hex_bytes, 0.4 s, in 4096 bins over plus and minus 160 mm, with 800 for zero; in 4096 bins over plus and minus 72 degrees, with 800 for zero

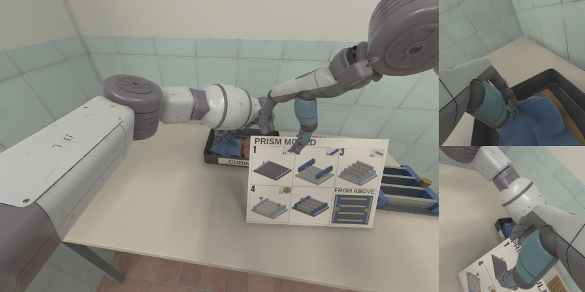R 147 246 330, 0 100 -1, -55 1 83, 70, tips 21 13 153, 30 103 154, 6 103 154. L 17 511 660, -16 97 17, 97 18 -15, 0, tips 22 -50 152, 28 -68 154, 9 -56 79. Base. Head 6 40. Camera 588, 0 64 77, 100 0 0

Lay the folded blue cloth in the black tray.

80080080080080080069F8008008008008008008008008007FC7B87F3800800800CC77DE99C84B7B666D8478007FE866800800800800800
